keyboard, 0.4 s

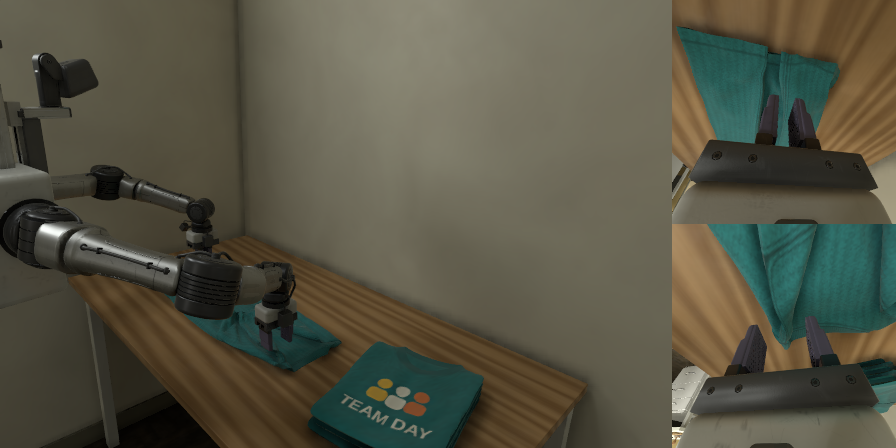R -135 623 1021, 1 100 0, 73 -1 68, 50. L -443 589 1475, 0 100 0, 73 0 69, 16. Base. Camera 690, 1 29 96, 100 -3 0

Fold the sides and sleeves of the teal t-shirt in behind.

R> a1 f10 w1 x4
